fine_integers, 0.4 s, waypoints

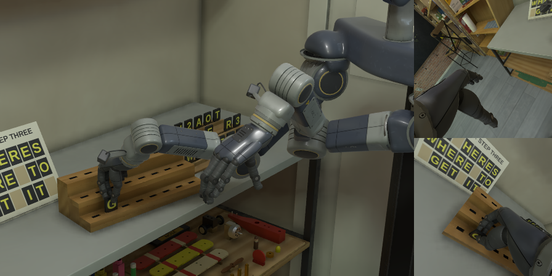R 622 -327 70, 3 -8 -100, 31 -95 8, 6, tips 16 35 125, 24 57 125, 6 56 126, -10 42 56, -22 42 51. L 505 115 261, 0 0 -100, -100 0 0, 96, tips 15 12 123, 21 -106 124, 4 -106 125, -13 -107 122, -28 -104 102. Base. Camera 1078 1219 843, -40 -85 -36, -91 42 2
62250,-32698,6981,30233,4818,200,632,1561,3526,12458,2420,5685,12535,635,5631,12560,-972,4250,5624,-2201,4193,5071,50486,11461,26069,22208,-22220,-40,9600,1510,1200,12309,2108,-10567,12423,401,-10620,12530,-1251,-10690,12154,-2811,-10438,10221,0,0,0

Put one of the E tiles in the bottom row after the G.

62200,-32691,8583,30235,4822,199,2154,1554,2762,12451,2407,6456,12523,625,6510,12548,-972,4150,6024,-2101,3993,5571,50522,11441,26060,22208,-22224,-24,9600,1510,1200,12309,2108,-10567,12423,401,-10620,12530,-1251,-10690,12154,-2811,-10438,10222,1,1,4
